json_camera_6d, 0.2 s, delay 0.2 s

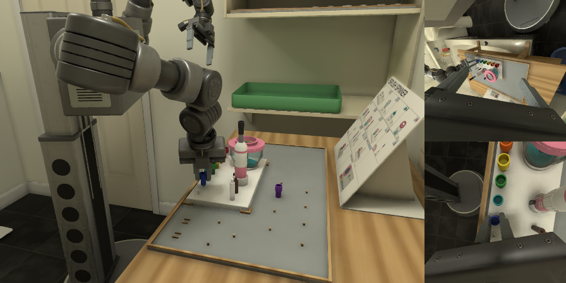R -24 89 860, 0 70 71, 100 -4 3, 19. L -45 -315 1173, -6 96 -28, 54 26 80, 110. Base. Camera 440, -2 -94 -35
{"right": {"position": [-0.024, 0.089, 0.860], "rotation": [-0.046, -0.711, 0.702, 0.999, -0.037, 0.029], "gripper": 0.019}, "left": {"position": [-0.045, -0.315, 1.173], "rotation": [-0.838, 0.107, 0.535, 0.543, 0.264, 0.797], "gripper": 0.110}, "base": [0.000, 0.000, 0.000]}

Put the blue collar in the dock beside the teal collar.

{"right": {"position": [-0.024, 0.095, 0.862], "rotation": [-0.045, -0.710, 0.703, 0.999, -0.034, 0.030], "gripper": 0.034}, "left": {"position": [-0.045, -0.315, 1.173], "rotation": [-0.838, 0.107, 0.535, 0.543, 0.264, 0.797], "gripper": 0.110}, "base": [0.000, 0.000, 0.000]}
